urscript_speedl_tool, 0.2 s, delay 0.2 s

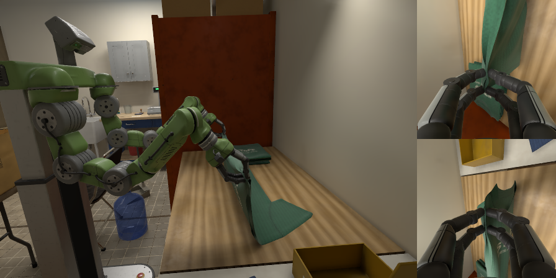R 99 296 652, 66 75 3, -75 66 -4, 0, tips 19 -10 145, 18 6 144, -18 7 144, -18 -10 145. L 68 295 1257, 66 75 4, -75 66 -4, 1, tips 18 9 144, 18 -8 145, -18 -9 146, -18 5 144. Base. Camera 533, -1 25 97, 100 5 0

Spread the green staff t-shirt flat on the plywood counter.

speedl(in_tool([-0.001, 0.123, 0.002, -0.06, 0.00, 0.01]), a=5) # right
rq_move(255) # right
set_thumb([0.000, 0.000, 0.000]) # right
set_index([0.000, 0.000, 0.000]) # right
set_middle([0.000, 0.000, 0.000]) # right
set_ring([0.000, 0.000, 0.000]) # right
speedl(in_tool([-0.003, 0.127, 0.000, 0.00, 0.00, 0.00]), a=5) # left
rq_move(255) # left
set_thumb([0.000, 0.000, 0.000]) # left
set_index([0.000, 0.000, 0.000]) # left
set_middle([0.000, 0.000, 0.000]) # left
set_ring([0.000, 0.000, 0.000]) # left
set_base([0.000, 0.000, 0.00])
